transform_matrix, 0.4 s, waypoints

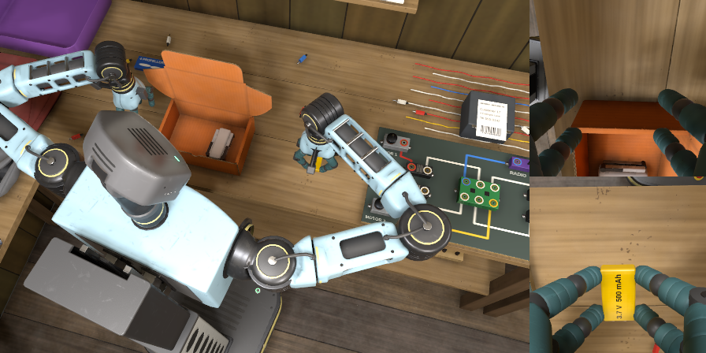R 394 -201 125, 0 0 -100, -17 99 0, 23, tips 18 -19 130, 19 20 131, -19 21 130, -19 -18 131. L 333 276 127, 0 -1 -100, 98 19 0, 63, tips 19 40 131, 19 -39 131, -19 -39 131, -19 39 131. Base. Camera -105 -334 1181, 35 20 -91, 42 -91 -4
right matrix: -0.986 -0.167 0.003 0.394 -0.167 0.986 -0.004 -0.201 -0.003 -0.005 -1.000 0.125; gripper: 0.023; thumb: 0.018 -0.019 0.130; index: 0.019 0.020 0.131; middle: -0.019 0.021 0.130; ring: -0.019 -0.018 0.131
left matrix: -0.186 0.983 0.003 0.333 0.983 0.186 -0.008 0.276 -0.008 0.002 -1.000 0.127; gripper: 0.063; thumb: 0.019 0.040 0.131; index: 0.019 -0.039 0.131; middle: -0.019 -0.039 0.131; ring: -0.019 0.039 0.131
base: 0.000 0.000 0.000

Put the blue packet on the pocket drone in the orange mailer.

right matrix: -0.986 -0.167 0.003 0.394 -0.167 0.986 -0.005 -0.201 -0.002 -0.005 -1.000 0.125; gripper: 0.008; thumb: 0.018 -0.010 0.128; index: 0.019 0.004 0.125; middle: -0.019 0.006 0.125; ring: -0.019 -0.003 0.125
left matrix: -0.185 0.983 0.002 0.404 0.983 0.185 0.000 0.367 -0.001 0.002 -1.000 0.126; gripper: 0.064; index: 0.019 -0.040 0.131; middle: -0.019 -0.040 0.131; ring: -0.019 0.040 0.131
